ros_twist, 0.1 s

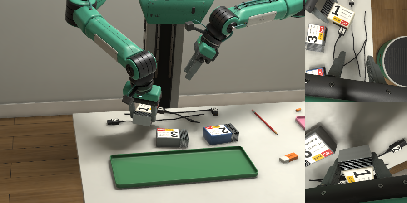R 720 -198 69, -25 10 -96, -40 -92 0, 60. L 633 -42 181, -6 -46 -89, -99 12 0, 44. Camera 2137 -402 865, -88 14 -46, 13 99 5

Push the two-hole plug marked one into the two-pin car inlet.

right_twist: {linear: {x: 0.087, y: -0.192, z: -0.004}, angular: {x: -0.03, y: -0.01, z: -0.77}}
right_gripper: {position: 0.050}
left_twist: {linear: {x: 0.000, y: 0.000, z: 0.005}, angular: {x: 0.00, y: 0.00, z: 0.00}}
left_gripper: {position: 0.044}
